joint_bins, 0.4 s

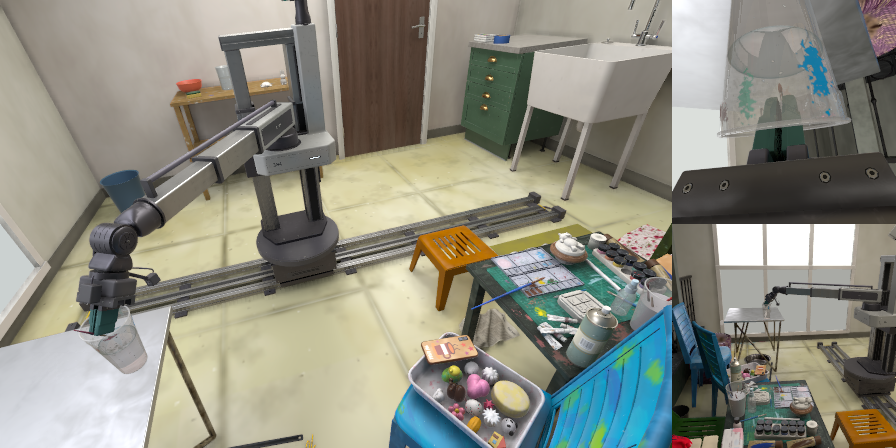R joints 32 221 214 1 -51 -2, 860 -497 277, 54 -32 -78, 50 86 0, 3. Torso joints 390. Base. Camera 1428 -111 797, -81 18 -56, 27 96 -8

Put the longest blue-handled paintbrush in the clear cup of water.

128 128 128 128 128 128 40 128 128 128 128
